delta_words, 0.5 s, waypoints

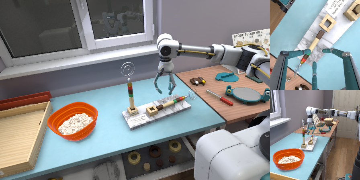R 147 516 773, 7 100 4, -50 0 87, 49, tips 0 -23 199, 26 21 200, -32 16 200. Base. Camera 637, -4 53 84, 100 8 0

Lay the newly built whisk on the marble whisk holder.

R right 1 up 29 tipaway 0 open 28t500479501i512501499m493506499 B500500500
